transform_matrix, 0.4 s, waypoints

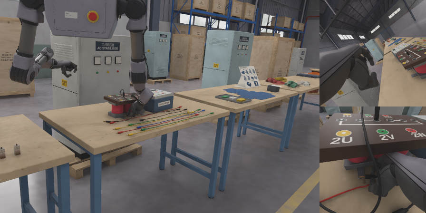R 484 -206 13, -16 46 -87, 99 12 -11, 1, tips 14 32 108, 21 52 109, 5 45 63, -12 42 56, -28 39 52. L 512 173 285, 43 -43 -80, -61 51 -60, 10, tips 16 -29 109, 22 -64 110, 5 -44 74, -11 -40 66, -27 -38 60. Base. Camera -1225 -229 552, 96 -11 -26, -9 -99 7
right matrix: -0.052 0.986 -0.156 0.484 0.879 0.119 0.462 -0.206 0.474 -0.113 -0.873 0.013; gripper: 0.001; thumb: 0.014 0.032 0.108; index: 0.021 0.052 0.109; middle: 0.005 0.045 0.063; ring: -0.012 0.042 0.056; little: -0.028 0.039 0.052
left matrix: -0.668 -0.609 0.427 0.512 -0.743 0.513 -0.430 0.173 0.043 -0.604 -0.796 0.285; gripper: 0.010; thumb: 0.016 -0.029 0.109; index: 0.022 -0.064 0.110; middle: 0.005 -0.044 0.074; ring: -0.011 -0.040 0.066; little: -0.027 -0.038 0.060
base: 0.000 0.000 0.000

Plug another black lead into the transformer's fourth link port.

right matrix: -0.065 0.985 -0.163 0.451 0.876 0.134 0.462 -0.233 0.477 -0.112 -0.872 0.043; gripper: 0.000; thumb: 0.017 0.047 0.101; index: 0.020 0.038 0.100; ring: -0.012 0.043 0.056; little: -0.027 0.039 0.052
left matrix: -0.668 -0.612 0.424 0.512 -0.743 0.512 -0.431 0.172 0.047 -0.602 -0.797 0.285; index: 0.023 -0.063 0.110; middle: 0.005 -0.044 0.075; little: -0.027 -0.038 0.059
